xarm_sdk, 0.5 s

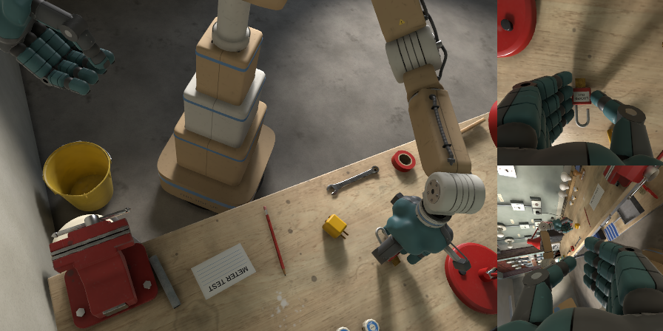R 541 -88 1214, 0 87 -49, 0 -49 -87, 14, tips 0 -21 180, 43 19 184, 14 19 184, -14 19 184, -43 19 184. L 528 628 933, 4 10 -99, 79 -61 -3, 34, tips 0 34 180, 43 -25 183, 14 -25 183, -14 -25 183, -43 -25 183. Camera 916 290 1707, -51 -7 -86, -34 93 13
right.set_servo_cartesian([540.9, -88.1, 1213.6, -119.4, 0.1, 0.2])
right.set_gripper_position(76)
right.move_thumb(0.0, -21.1, 180.4)
right.move_index(42.7, 18.6, 183.8)
right.move_middle(14.2, 18.6, 183.8)
right.move_ring(-14.2, 18.6, 183.8)
right.move_little(-42.7, 18.6, 183.8)
left.set_servo_cartesian([527.9, 628.4, 933.4, -178.5, -5.9, 51.9])
left.set_gripper_position(183)
left.move_thumb(0.0, 34.4, 180.4)
left.move_index(42.7, -25.0, 183.2)
left.move_middle(14.2, -24.9, 183.2)
left.move_ring(-14.2, -25.1, 183.2)
left.move_little(-42.7, -25.0, 183.2)

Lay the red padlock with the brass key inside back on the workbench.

right.set_servo_cartesian([541.2, -88.3, 1213.5, -119.4, 0.1, 0.2])
right.set_gripper_position(73)
right.move_thumb(0.0, -21.3, 180.3)
right.move_index(42.7, 18.2, 183.4)
right.move_ring(-14.2, 18.5, 183.5)
right.move_little(-42.7, 18.2, 183.4)
left.set_servo_cartesian([529.3, 631.0, 928.5, -180.0, -0.4, 51.9])
left.set_gripper_position(107)
left.move_thumb(0.0, 29.8, 179.2)
left.move_index(42.7, -23.0, 182.2)
left.move_middle(14.2, -21.1, 182.2)
left.move_ring(-14.2, -23.2, 183.1)
left.move_little(-42.7, -23.0, 182.2)
